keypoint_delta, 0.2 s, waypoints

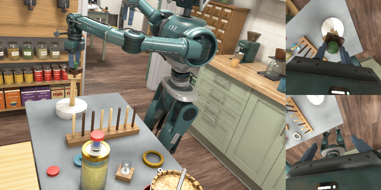R -46 226 1247, 0 100 0, -29 0 96, 110. L -269 440 1078, 1 100 0, 28 0 96, 44. Base. Camera 1518, 7 46 89, 99 -16 0

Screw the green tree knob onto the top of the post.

R500500500 L500500499496499502501500500 B500500500
